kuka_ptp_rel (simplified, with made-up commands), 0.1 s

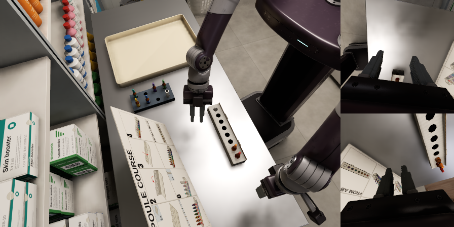R joints -22 51 23 63 32 26 -62, 573 73 127, 23 34 -91, -83 55 0, 21. L joints 24 52 16 70 0 41 -128, 512 391 122, 0 1 -100, 97 -24 0, 62. Torso joints 797. Base. Camera 772 361 794, -16 -46 -87, -87 48 -9

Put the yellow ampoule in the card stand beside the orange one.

R: PTP_REL {A1 2.25, A2 0.64, A3 -0.50, A4 -0.62, A5 -0.28, A6 0.12, A7 1.18}
